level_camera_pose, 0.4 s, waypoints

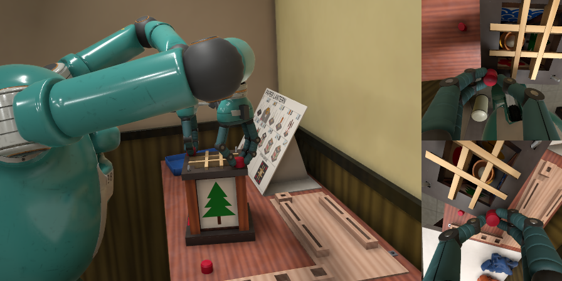R 39 300 880, 0 100 0, 86 0 51, 14, tips 0 -16 145, 12 15 146, -12 15 146. L -80 301 998, 0 100 1, -2 1 -100, 13, tips 0 15 144, 12 -15 146, -12 -15 146. Base. Camera 506, -2 27 96, 100 9 0
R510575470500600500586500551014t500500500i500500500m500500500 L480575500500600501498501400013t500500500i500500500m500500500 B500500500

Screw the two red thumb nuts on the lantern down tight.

R510575470499600500591501458000t500505498i500496499m500496499 L479575500500600500417500445000t500493497i500506498m500505498
